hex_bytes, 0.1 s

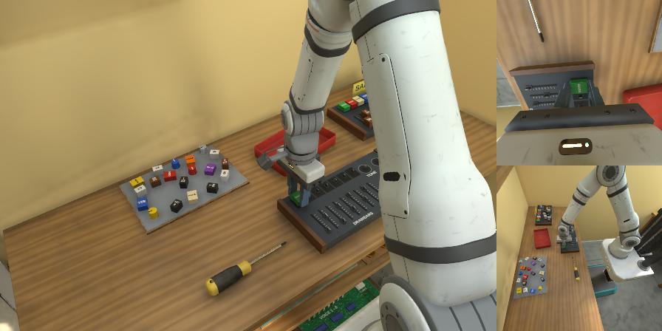R 81 640 613, 0 100 0, -54 0 84, 31. Base. Camera 1541, -4 66 75, 100 6 0

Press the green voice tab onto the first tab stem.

80080082E800800800FF1800800800
